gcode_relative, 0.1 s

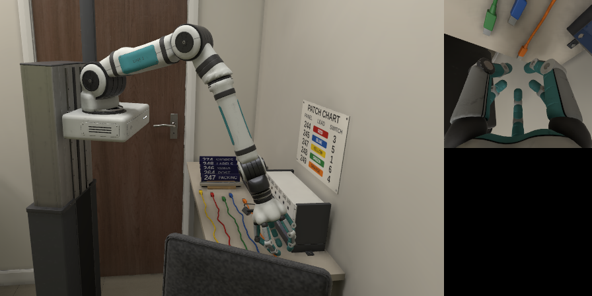R 671 -233 94, 41 -18 -90, 89 -14 43, 45, tips 0 -30 147, 29 -9 146, 18 25 147, -18 25 147, -29 -10 146. Base. Camera 500 -1167 651, -2 96 -27, 100 4 5

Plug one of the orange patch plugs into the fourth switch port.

G91 G1 X-1.3 Y3.3 Z1.7 A-1.6 B0.1 C-2.8 S45.8
